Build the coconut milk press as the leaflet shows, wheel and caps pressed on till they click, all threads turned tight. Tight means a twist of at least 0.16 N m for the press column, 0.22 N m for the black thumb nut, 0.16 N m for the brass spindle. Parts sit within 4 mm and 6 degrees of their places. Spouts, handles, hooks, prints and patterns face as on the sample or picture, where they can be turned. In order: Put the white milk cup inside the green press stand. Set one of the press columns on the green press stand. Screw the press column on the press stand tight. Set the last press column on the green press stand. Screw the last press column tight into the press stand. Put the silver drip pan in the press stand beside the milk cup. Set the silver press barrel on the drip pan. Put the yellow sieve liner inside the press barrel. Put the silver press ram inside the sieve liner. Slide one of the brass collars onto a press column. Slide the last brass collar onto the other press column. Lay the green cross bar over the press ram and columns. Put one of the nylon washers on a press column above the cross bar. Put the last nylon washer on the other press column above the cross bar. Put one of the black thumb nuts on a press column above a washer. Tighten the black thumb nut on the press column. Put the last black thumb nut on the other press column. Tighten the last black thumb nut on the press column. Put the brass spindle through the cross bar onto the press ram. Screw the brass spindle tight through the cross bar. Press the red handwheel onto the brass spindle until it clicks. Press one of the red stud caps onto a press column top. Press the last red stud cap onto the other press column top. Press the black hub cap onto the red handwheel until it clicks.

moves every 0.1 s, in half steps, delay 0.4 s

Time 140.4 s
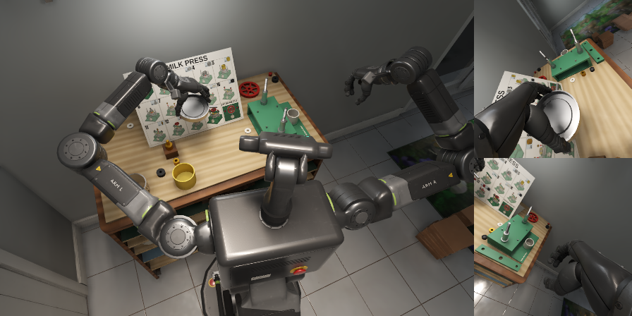C556 R596663423500600500463500593028t515525624i524568625m507568625r490540566l478540559e653658357 L468686434500600499420500441096t515515621i521391623m504391624r487395622l472399604e407651360

L606478526503492499500t497491502i498511504m501508502
L603478527503492499500
L601478526501494498500e590476537
L594484522501494498500i498508503m501507501
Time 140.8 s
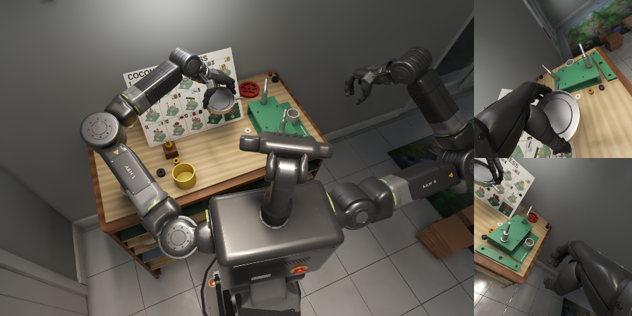C556 R596664423500600499463500593028t515525624i524568625m507568625r490540566l478540559e653658357 L489683439500600499422499437096t515516621i521391623m504391624r487395622l472399604e417646368

L584490520502494501500
L571500517502496501500
L559510514501496498500
L552524510501496498500e550506514
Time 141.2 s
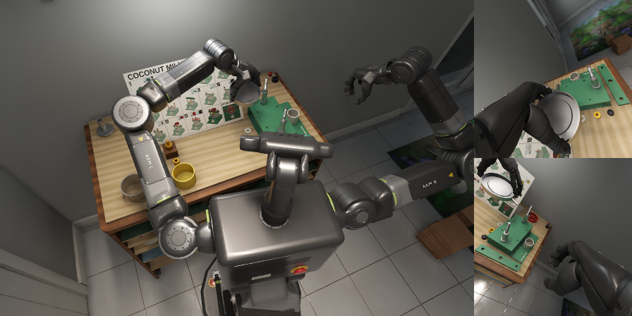C556 R596664423500600499463500593028t515525624i524568625m507568625r490540566l478540559e653658357 L515679446500600499426500432096t514517621i521392623m504392625r488396622l472399604e440640379

L546534509
L538548507503498499500
L526560507501496498500
L515570502t499490502
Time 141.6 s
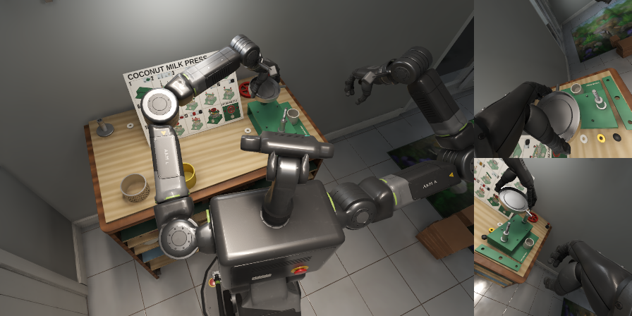C556 R596664423500600499463500593028t515525624i524568625m507568625r490540566l478540559e653658357 L530680450500600499429500430096t514517621i521392623m504392625r488396622l472399604e454641383

L506576501500498500500
L501582498
L500580496
L498560496
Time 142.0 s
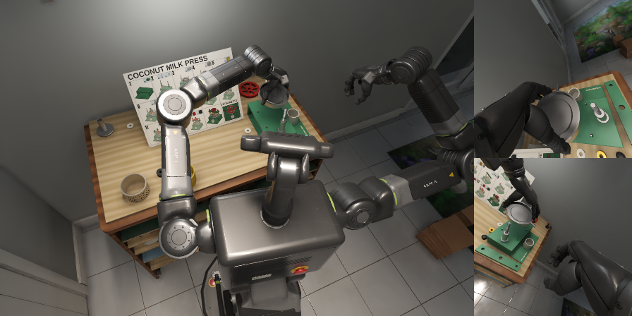C556 R596664423500600500463500593028t515525624i524568625m507568625r490540566l478540559e653658357 L538692452501600500430500428096t514517621i521392623m504392625r488396622l472399604e458647386

L499534497
L499514497
hold
hold
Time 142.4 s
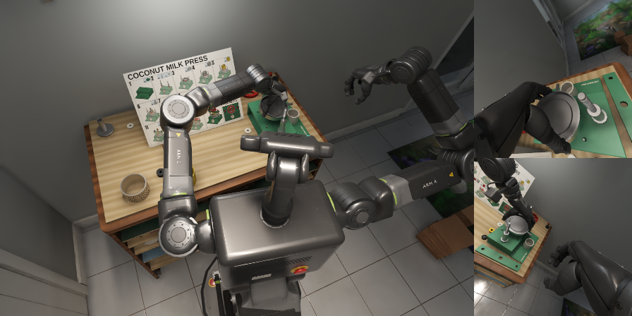C556 R596664423500600499463500593028t515525624i524568625m507568625r490540566l478540559e653658357 L539710452501600499431500428096t515516621i521391623m504392625r488396622l472399604e458655389

hold
hold
L497496498
L495494497
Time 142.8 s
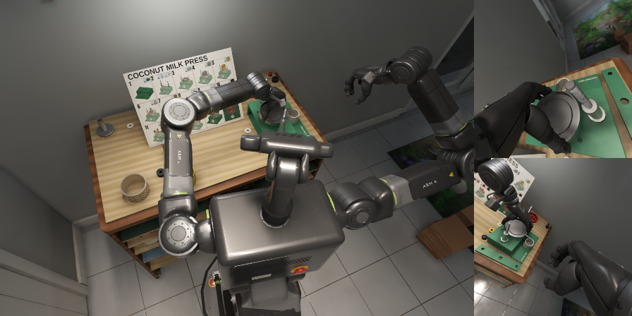C556 R596663423500600500463500593028t515525624i524568625m507568625r490540566l478540559e653658357 L539714452500600500431500428096t515516621i521391623m504392625r488396622l472399604e458656389

hold
hold
L498496496
hold
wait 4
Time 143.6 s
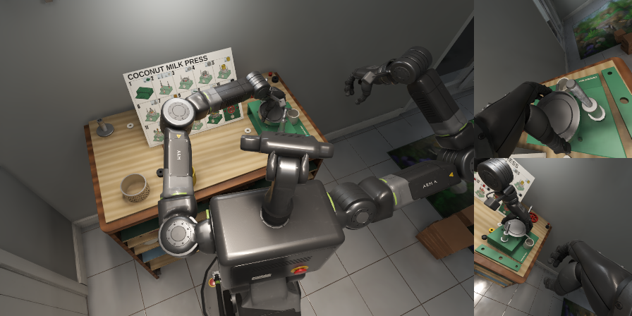C556 R596664423500600499463500593028t515525624i524568625m507568625r490540566l478540559e653658357 L538713452501600500431500428096t515516621i521391623m504392625r488396622l472399604e457656389

L498496499499500497500
L498494499498500492500
L496494500495500485500i497509503m501508501r502506501
L494494499492502481500
L496492500491502483500
L497494501496502488500
L499494497499500495500
